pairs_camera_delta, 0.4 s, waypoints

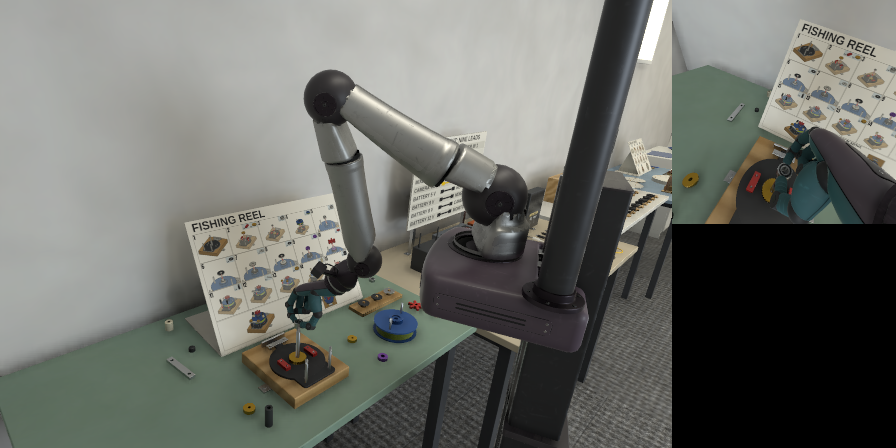R -89 239 1055, -30 95 10, -69 -29 66, 9, tips 18 30 107, 18 62 109, 7 45 62, -10 43 55, -22 42 51. Base. Camera 732, 6 -93 -35

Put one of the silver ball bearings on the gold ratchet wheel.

position x=+0 y=+11 z=+4 grip=-9 thumb thumb_x=+0 thumb_y=+5 thumb_z=-3 index index_x=+1 index_y=-8 index_z=-4 middle middle_x=+0 middle_y=-1 middle_z=+1 ring ring_x=+0 ring_y=+0 ring_z=+0 little little_x=+0 little_y=+0 little_z=+0 | base forward=+0 left=+0 turn_left=+0.0
